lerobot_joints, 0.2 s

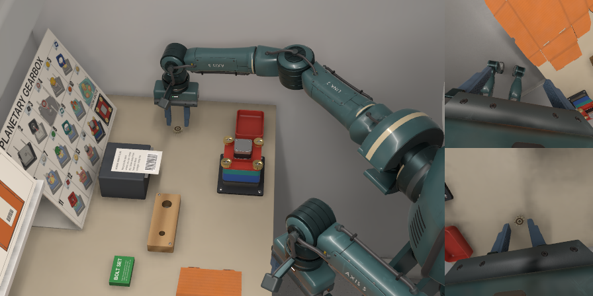R joints 68 91 -81 47 -81 81 -97, 263 -759 39, 0 1 -100, 80 -60 -1, 36. L joints 113 1 -88 79 112 -96 79, 410 -73 246, 0 0 -100, 0 -100 0, 110. Torso joints 319. Base. Camera 877 372 1268, -39 -58 -72, -84 54 2
{"right_j1.pos": 68.0, "right_j2.pos": 91.0, "right_j3.pos": -80.7, "right_j4.pos": 47.4, "right_j5.pos": -81.0, "right_j6.pos": 81.4, "right_j7.pos": -97.4, "right_grip.pos": 33, "left_j1.pos": 112.8, "left_j2.pos": 1.2, "left_j3.pos": -88.4, "left_j4.pos": 78.9, "left_j5.pos": 112.1, "left_j6.pos": -96.2, "left_j7.pos": 79.2, "left_grip.pos": 100, "t1.pos": 319.0, "forward.pos": 0.0, "left.pos": 0.0, "turn_left.pos": 0.0}

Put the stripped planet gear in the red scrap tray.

{"right_j1.pos": 68.0, "right_j2.pos": 91.0, "right_j3.pos": -80.7, "right_j4.pos": 47.6, "right_j5.pos": -81.3, "right_j6.pos": 81.1, "right_j7.pos": -97.4, "right_grip.pos": 33, "left_j1.pos": 112.8, "left_j2.pos": 1.2, "left_j3.pos": -88.4, "left_j4.pos": 78.8, "left_j5.pos": 112.1, "left_j6.pos": -96.2, "left_j7.pos": 79.2, "left_grip.pos": 100, "t1.pos": 319.0, "forward.pos": 0.0, "left.pos": -0.1, "turn_left.pos": 0.0}
